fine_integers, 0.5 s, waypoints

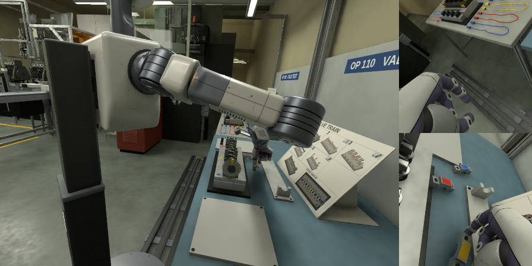R 566 -264 897, 0 0 -100, 98 22 0, 35, tips 15 12 124, 16 81 125, 7 44 69, -10 40 62, -21 40 56. L 545 420 1103, 0 0 -100, -95 -30 0, 0, tips 16 -48 121, 21 -80 125, 6 -43 74, -10 -40 66, -22 -39 59. Base. Camera -187 -659 1270, 65 71 -28, 75 -66 7
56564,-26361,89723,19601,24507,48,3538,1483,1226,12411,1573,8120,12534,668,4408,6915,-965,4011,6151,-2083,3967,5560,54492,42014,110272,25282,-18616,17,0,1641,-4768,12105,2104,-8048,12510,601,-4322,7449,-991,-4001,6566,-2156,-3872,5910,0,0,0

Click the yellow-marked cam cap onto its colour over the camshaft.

55863,-25773,96108,13007,28630,69,2034,1675,3669,11998,1774,5732,12122,669,4410,6434,-960,4109,5677,-2115,4118,5219,54501,41982,110282,25283,-18617,17,0,1649,-4752,12111,2101,-8054,12507,599,-4323,7458,-993,-4002,6578,-2135,-3874,5914,6,3,1
